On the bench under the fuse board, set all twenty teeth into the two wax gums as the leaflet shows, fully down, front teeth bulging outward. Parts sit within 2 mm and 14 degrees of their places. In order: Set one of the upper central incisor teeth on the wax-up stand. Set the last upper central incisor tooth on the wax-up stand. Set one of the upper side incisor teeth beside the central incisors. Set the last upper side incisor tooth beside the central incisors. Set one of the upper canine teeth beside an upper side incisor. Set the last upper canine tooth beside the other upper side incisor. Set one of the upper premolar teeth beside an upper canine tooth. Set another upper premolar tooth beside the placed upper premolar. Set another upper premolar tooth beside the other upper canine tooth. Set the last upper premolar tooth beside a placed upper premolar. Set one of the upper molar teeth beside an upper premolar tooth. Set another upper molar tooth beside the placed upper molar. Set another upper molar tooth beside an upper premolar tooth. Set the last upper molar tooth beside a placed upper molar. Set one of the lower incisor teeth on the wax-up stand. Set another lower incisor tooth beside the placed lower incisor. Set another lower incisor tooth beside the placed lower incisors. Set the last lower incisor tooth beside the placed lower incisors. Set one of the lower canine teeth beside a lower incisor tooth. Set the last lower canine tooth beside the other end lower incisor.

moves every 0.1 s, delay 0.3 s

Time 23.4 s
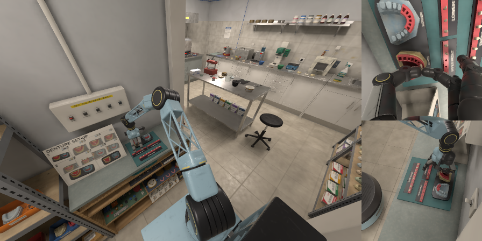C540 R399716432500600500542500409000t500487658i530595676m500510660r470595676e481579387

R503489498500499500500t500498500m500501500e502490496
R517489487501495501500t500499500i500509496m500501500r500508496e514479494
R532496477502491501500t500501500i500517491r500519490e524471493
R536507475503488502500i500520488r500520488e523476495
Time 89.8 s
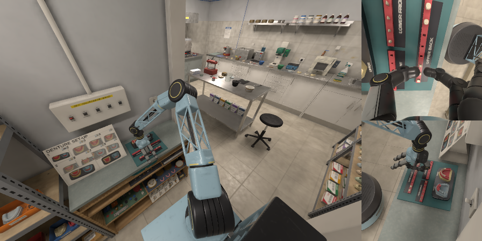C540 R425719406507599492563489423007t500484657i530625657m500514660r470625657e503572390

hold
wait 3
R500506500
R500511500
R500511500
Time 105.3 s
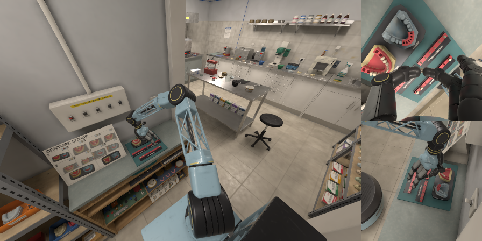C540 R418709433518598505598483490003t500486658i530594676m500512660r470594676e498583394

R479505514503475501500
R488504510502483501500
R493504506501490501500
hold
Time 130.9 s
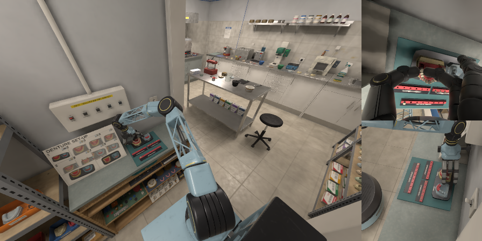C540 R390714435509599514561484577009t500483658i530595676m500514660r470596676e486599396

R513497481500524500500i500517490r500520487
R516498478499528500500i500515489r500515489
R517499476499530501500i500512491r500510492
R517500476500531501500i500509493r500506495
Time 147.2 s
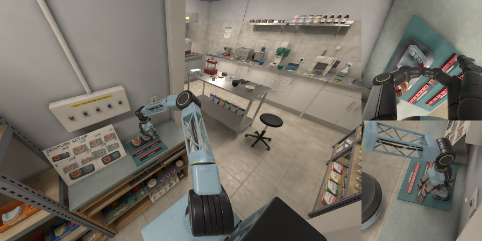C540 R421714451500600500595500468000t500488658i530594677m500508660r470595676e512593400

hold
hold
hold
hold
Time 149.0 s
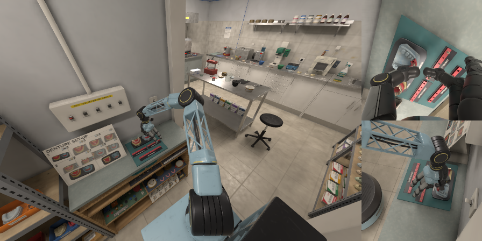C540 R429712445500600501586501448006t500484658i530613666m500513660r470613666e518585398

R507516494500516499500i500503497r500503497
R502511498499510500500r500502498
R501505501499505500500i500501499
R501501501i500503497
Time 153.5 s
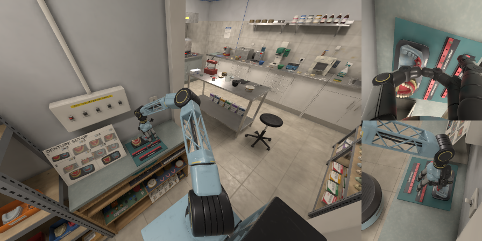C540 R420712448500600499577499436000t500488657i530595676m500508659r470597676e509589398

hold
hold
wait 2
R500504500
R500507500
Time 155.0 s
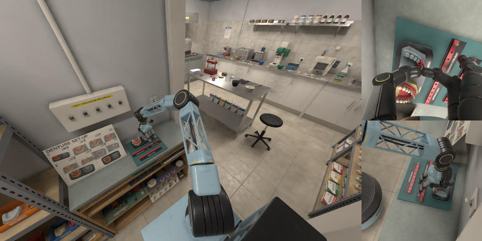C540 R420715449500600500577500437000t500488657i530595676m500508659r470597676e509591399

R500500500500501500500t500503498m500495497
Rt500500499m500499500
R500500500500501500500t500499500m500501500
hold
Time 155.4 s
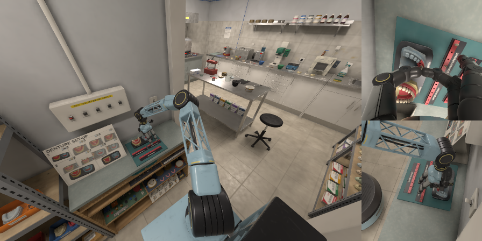C540 R420715449500600500577500437000t500488657i530595676m500508659r470597676e509591399

Rt500499500m500501500
R500499500t500498500m500501500
R500494500t500494500m500505500
R503489497500501500500t500498500m500502500
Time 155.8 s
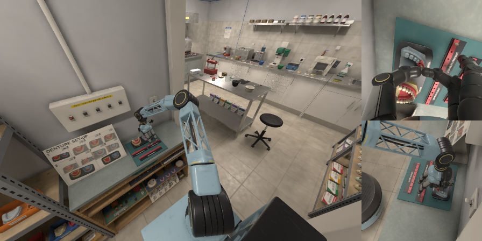C540 R420715449500600500576500436000t500487657i530595676m500509660r470597676e508591399

R515490485501504501500i500513493m500502500r500512493
R527495473502508502500i500518489r500520488
R530507470502511503500i500519489r500520487
R525518474502512503500i500516489r500514490
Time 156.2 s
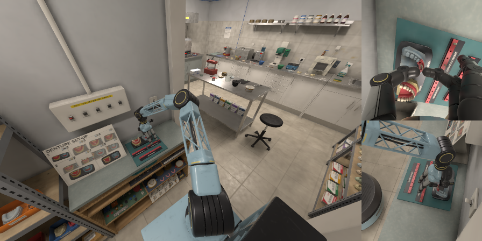C540 R421713448500600500576500435006t500483658i530596676m500512660r470597676e512586398

R515521485501509502500i500512491
R506516494501505501500r500509492
R502508498500502500500r500505496
Ri500504496r500505496
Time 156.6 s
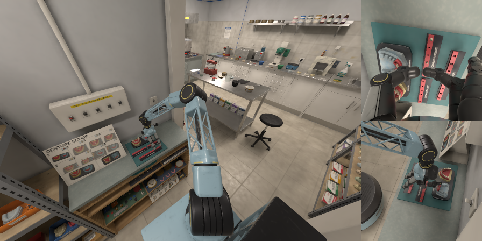C540 R432717436496600504564506424005t500484657i530619662m500512660r470617664e518578395

Rr500504496
hold
Ri500504496r500503497
Ri500503497r500505496
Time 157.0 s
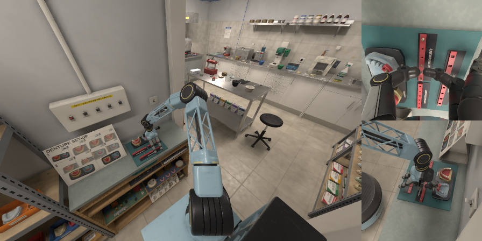C540 R433720435496600505562506422005t500484657i530622659m500512660r470622659e518579395

R500500500
Rr500503497
Ri500503497
hold
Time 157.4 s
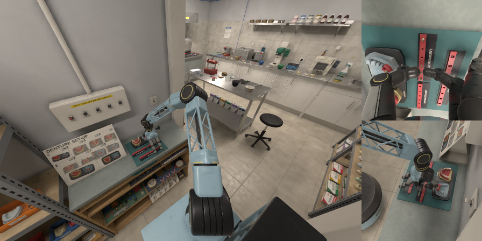C540 R433720436496600505562506422005t500484657i530621661m500512660r470623658e518579395

R500501500i500503497
R499506500i500503497
R499511500i500503497
R500511500i500503497
R500507500i500503497
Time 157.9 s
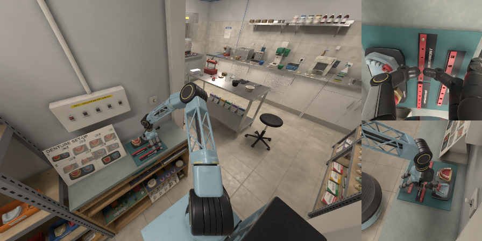C540 R433721436496600505562506422005t500484657i530619662m500512660r470625657e518579395

R500503500i500504497
Rt500501500i500508493m500499500
Rt500505500i500507494m500495500
R501501500500499501500
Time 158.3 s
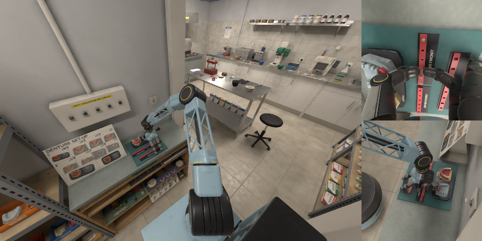C540 R432724436496600504562506422005t500484657i530617663m500512660r470625657e516582396

Rm500496501
R500500500501499500500t500499500m500501500
R500501500t500501499i500499500m500496498r500498502
R500501500500500500500t500504497i500496504m500492495r500493506
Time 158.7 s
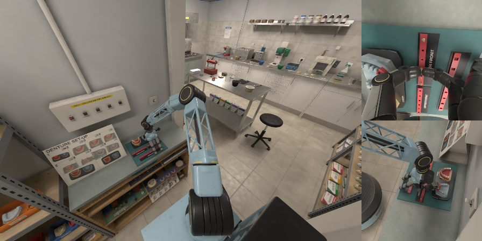C540 R432724436496600504563506422000t500488658i530624658m500509660r470625657e517582397

Rt500506496i500492507m500489494
Ri500491507m500490495r500492506
Ri500490507r500492506
Rt500506497i500491507r500492506
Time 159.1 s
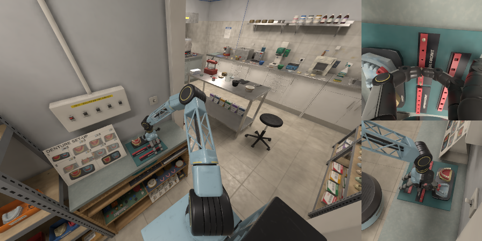C540 R432724436496600505563506423000t500488657i530621660m500509659r470621660e517582396

Rt500507496m500490494r500492506
R500498501i500492506r500492505
R500494501
R500489501i500493505m500489494r500492505
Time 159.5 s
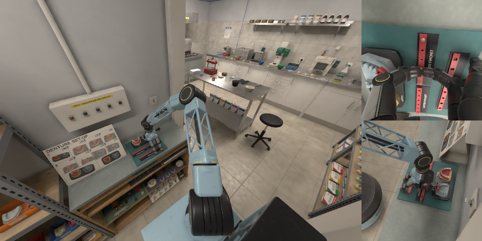C540 R433724435497600504563505423000t500488658i530617664m500508659r470617664e517582397

R499485501r500492505
R494479502500503500500i500497502r500492505
R488475506500506500500r500492505
R478478515500509500500r500491504
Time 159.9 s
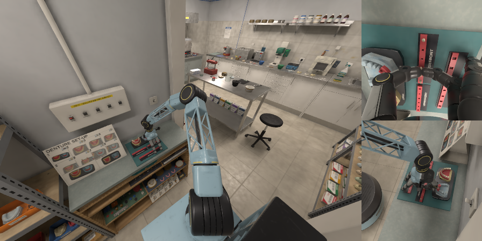C540 R433721436496600505563506423000t500488658i530609669m500508660r470608669e518579395

R472485522500510500500
R474495523500509500500r500495502
R481500519500508500500
R490502512501506500500
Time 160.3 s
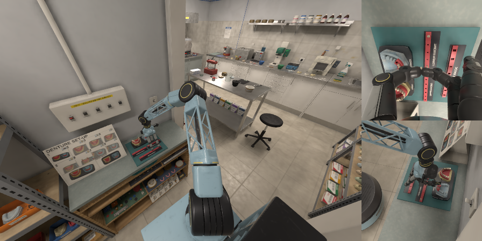C540 R426711440497600505555506417000t500488658i530607671m500508660r470598675e512578395

R494502507501504500500
R497501503
hold
hold
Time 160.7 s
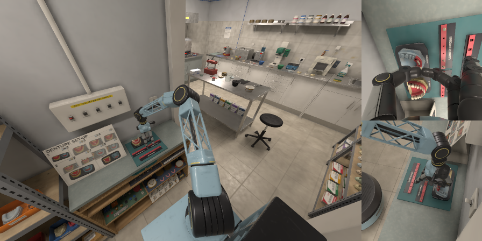C540 R419711447497600505546506411000t500488658i530607671m500508660r470595676e507583395

hold
hold
hold
hold
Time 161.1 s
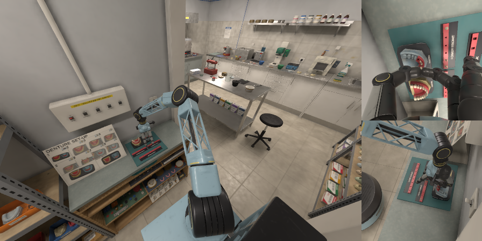C540 R418712448497600505545506411000t500488658i530607671m500508660r470595676e507583396

R500504500
R500508500
R500509500
R500506499
R500504499
R500503500
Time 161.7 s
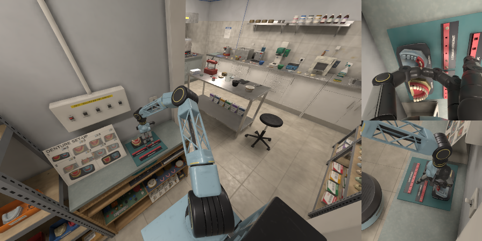C540 R418714448497600505545506411000t500488658i530607671m500508660r470595676e506584396

hold
hold
hold
hold
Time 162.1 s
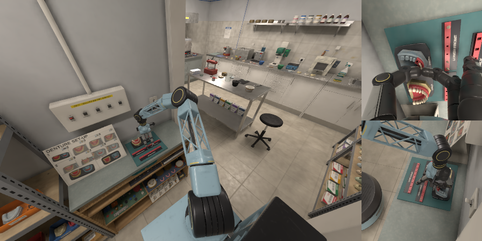C540 R418716448497600505545506411000t500488658i530607671m500508660r470595676e506585396

hold
hold
R501500500500499500500t500503498m500494497
R501500500500498500500t500500499m500499500
Rt500499500m500501500
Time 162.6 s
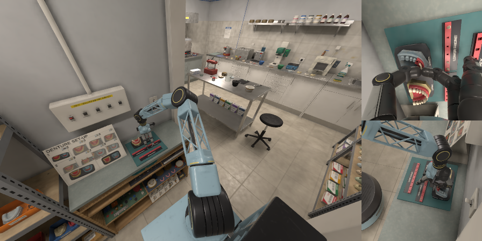C540 R418716448497600505545506411000t500488658i530607671m500508660r470595676e506585396

hold
Rt500499500m500502500
R500499500t500498500m500502500
R500494500t500494500i500501499m500506500r500502499
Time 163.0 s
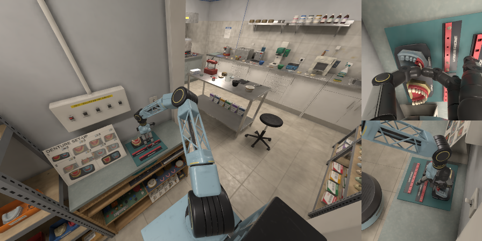C540 R418716448497600505547506412000t500487658i530607671m500508660r470595676e506585397

R501489497500499500500t500497500i500506495m500503500r500511494
R511490483500496500500t500499500i500510493r500520489
R521496468500493500500t500502500i500513490r500520488e517474491
R524507465500491500500i500511491r500514491
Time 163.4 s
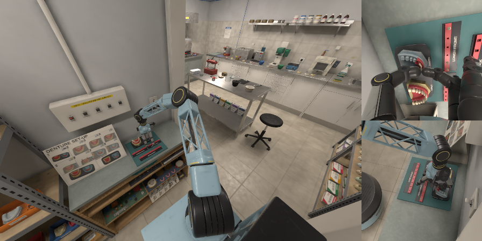C540 R419714448497600505547506412005t500484658i530607671m500512660r470596676e507583396

R519518470499490500500r500511491
R511522482499492500500i500503497r500508493
R505516493499495500500i500506494r500506495
R501508498500497500500i500507494
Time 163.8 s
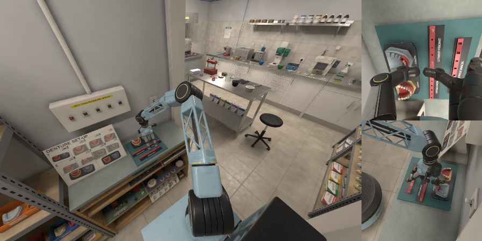C540 R426715436497600506556507418005t500485658i530618663m500513660r470617663e513576394

Rr500502499
hold
hold
hold
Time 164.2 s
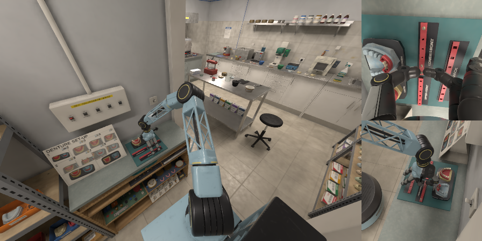C540 R428721432496600505562506422005t500485658i530620661m500513660r470624657e514578394

hold
hold
R500505500
R500510500
R500510500
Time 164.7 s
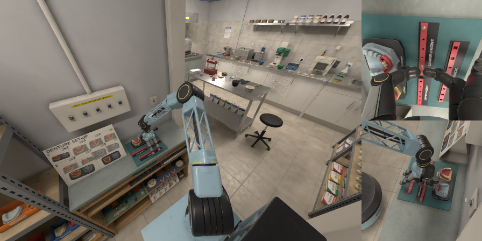C540 R428721432496600505562506422005t500485658i530624658m500513660r470625657e514578394

R500507500
hold
Rt500501500m500499500
R500500500500499500500t500505500m500496500
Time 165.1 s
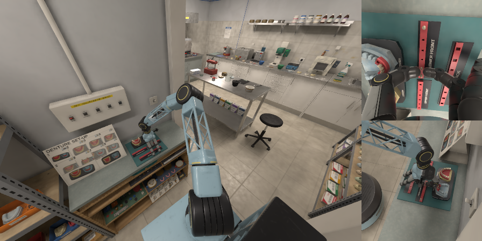C540 R428724432496600505562506422005t500485658i530624658m500513660r470625657e513580395

hold
R500500500500499500500m500496500
Rt500500499m500499499
Rt500502498i500498502m500495497r500497502
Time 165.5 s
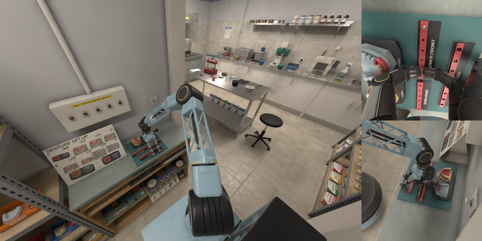C540 R428725432496600505563506422000t500488658i530624658m500510660r470625657e513581395

Rt500505496i500494505m500491494r500493506
Rt500506496i500490508m500490495r500492506
Rt500507496r500492506
Ri500492506r500492506
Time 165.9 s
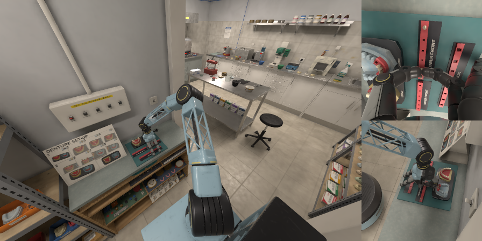C540 R428725432496600505563506423000t500488658i530622659m500509659r470622660e513581395

Ri500492506r500492506
R500500500i500492506r500492506
R500497500
R500494500i500492506r500492505
